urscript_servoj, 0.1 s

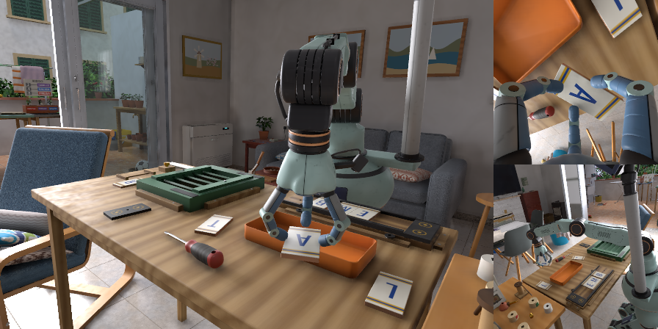R joints -20 61 35 -4 86 -4, 596 223 99, -15 -7 -99, 89 42 -17, 50, tips 0 -29 135, 32 15 138, -32 15 138. Torso joints 253. Base. Camera 1033 462 319, -75 -63 -21, -65 76 3
servoj([-0.3545, 1.0609, 0.6058, -0.0645, 1.4981, -0.0721])
rq_move(165)
set_thumb([0.000, -0.029, 0.135])
set_index([0.032, 0.015, 0.138])
set_middle([-0.032, 0.015, 0.138])
set_torso([0.253])
set_base([0.000, 0.000, 0.0000])

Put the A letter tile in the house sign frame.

servoj([-0.3529, 1.0568, 0.6127, -0.0635, 1.4946, -0.0738])
rq_move(192)
set_index([0.022, 0.013, 0.135])
set_middle([-0.023, 0.013, 0.135])
set_base([0.000, -0.002, 0.0000])
